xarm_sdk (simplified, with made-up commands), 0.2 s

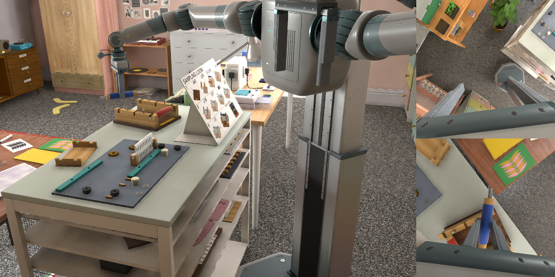R 444 -814 143, 4 2 -100, -3 -100 -2, 29. L 384 418 496, 0 0 -100, 0 -100 0, 128. Base. Camera 923 1087 698, -41 -83 -38, -89 45 -2
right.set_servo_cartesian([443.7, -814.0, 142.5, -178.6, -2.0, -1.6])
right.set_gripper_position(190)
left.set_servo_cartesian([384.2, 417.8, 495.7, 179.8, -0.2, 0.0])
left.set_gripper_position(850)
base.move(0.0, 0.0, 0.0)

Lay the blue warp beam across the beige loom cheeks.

right.set_servo_cartesian([408.9, -845.3, 142.0, -179.2, -1.2, 11.4])
right.set_gripper_position(0)
left.set_servo_cartesian([384.1, 417.9, 495.7, 179.8, -0.2, 0.0])
base.move(0.0, 0.2, 0.0)
